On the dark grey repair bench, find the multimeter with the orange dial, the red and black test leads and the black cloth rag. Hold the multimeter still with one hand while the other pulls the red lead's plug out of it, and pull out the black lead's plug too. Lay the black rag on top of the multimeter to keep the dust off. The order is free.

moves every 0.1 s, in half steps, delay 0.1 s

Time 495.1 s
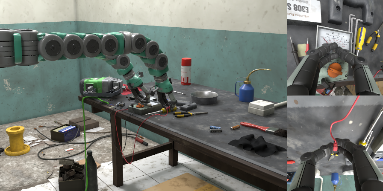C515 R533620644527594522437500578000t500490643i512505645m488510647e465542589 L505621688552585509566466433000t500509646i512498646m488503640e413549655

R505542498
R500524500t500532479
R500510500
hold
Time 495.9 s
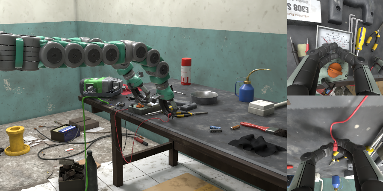C515 R533626643528593522437500578000t500490643i512505645m488510647e465547589 L505621688552585509566466433000t500509646i512498646m488503640e413549655

Rt500519490i500487493m500482491
Rt500502499i500503499m500499497
Rt500492502i500512501m500507500
Rt500491502i500512501m500507500 Lt500498499
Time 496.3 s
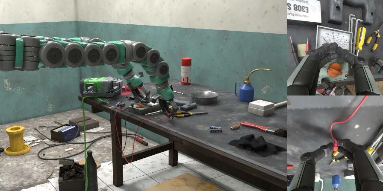C515 R533626643528593523437500578004t500489643i512508645m488512646e465547589 L505621688552585509566466433000t500509646i512498646m488503640e413549655

Rt500491503i500511502m500507501
Rt500496501i500504501m500503500
Rt500500501
Rt500501500i500499500m500499500
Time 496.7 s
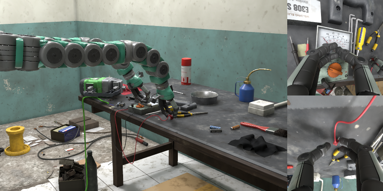C515 R533626644528593523437500578021t500480646i512519647m488518647e465547589 L505621688552585509566466433000t500510645i512498646m488503640e413549655

R500500500i500499500
R498492499
R495472497
R486452497500496500500e488424505
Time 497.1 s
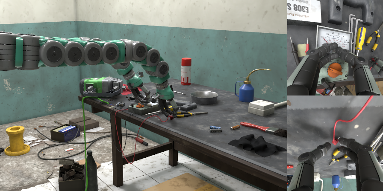C515 R533625643528593522437500578019t500481646i512518647m488517647e465546589 L505621688552585509566466433000t500510645i512498646m488503640e413549655

R465438507500488500500e478402507 Lm500490506
R445448519500478500500
R435470532500470500500 L500514496
R430492541500466500500
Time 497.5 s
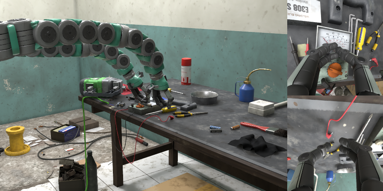C515 R525614646526593526429500571019t500481646i512517647m488517647e462528590 L505621688552585508566466433000t500510645i512498646m488503640e413549655

R430502545500464500500
R430502545502462501500
R432502546502462501500
R430504545502464501500
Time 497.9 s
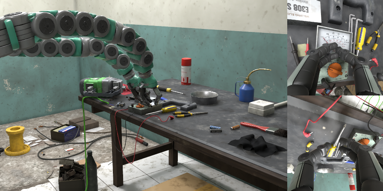C515 R508614656518593533412500547019t500481646i512517647m488517647e456521592 L505621688552585509566466433000t500510645i512498646m488503640e413549655

R428506544502464501500
R431504543502464501500
R433502544502464501500
R439502541503466499500
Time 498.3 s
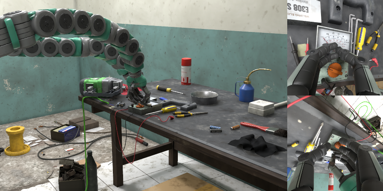C515 R495614664510592537404500526019t500481646i512517647m488517647e452521595 L505621688552585509566466433000t500510645i512498646m488503640e413549655

R451502531502474501500
R470502519502484501500
R484502510
hold
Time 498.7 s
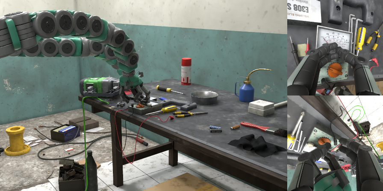C515 R486615670504592539401500510019t500481646i512517647m488517647e449522597 L505621688552585509566466433000t500510645i512498646m488503640e413549655

hold
hold
hold
R502512505e499510511
R503524513
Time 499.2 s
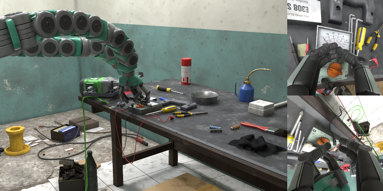C515 R486615670504592539401500510019t500481646i512517647m488517647e450522597 L505621688552585509566466433000t500510645i512498646m488503640e413549655

R500530518
R503524515498502499500
R503516517
R503514513
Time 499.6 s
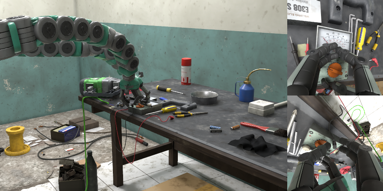C515 R486620673504592539401500511019t500481646i512517647m488517647e450528600 L505621688552585509566466433000t500510645i512498646m488504640e413548655

R501512507
hold
hold
Rt500499500
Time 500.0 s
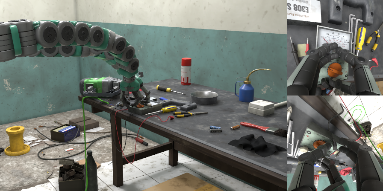C515 R487622675504592538401500511018t500483645i512517647m488517647e450532601 L505621688552585509566466433000t500510645i512498646m488504640e413549655

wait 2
Rt500505500i500495500m500495500
hold
Rt500505500i500494500m500495500
Rt500501500i500494500m500495500
Rt500499500i500494500m500495500
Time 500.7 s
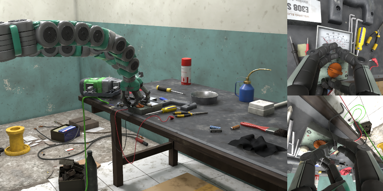C515 R487622675504592539401500511009t500486646i512512647m488513647e450532601 L505621688552585509566466433000t500510645i512498646m488504640e413549655

Ri500494500m500499500
Rt500501499i500497499m500498499
Rt500516493i500490495m500488495
Rt500529484i500480489m500477489
Rt500537476i500472483m500470483
